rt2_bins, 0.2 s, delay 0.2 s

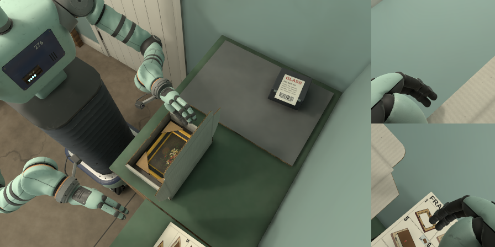R 603 -196 222, 57 10 -82, 81 15 57, 58, tips 13 4 105, 18 74 105, 4 74 105. L 622 98 268, 89 -21 -41, -40 10 -91, 58, tips 13 -4 105, 18 -74 105, 3 -74 105. Base. Camera 836 -151 925, -29 33 -90, 81 58 -5

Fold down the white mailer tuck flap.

0 115 125 128 128 128 126 73 128 128 128 128 128 128 128 128 128 128 124 128 128 126 151 72 128 128 128 128 128 128 128 128 128 128 128 128
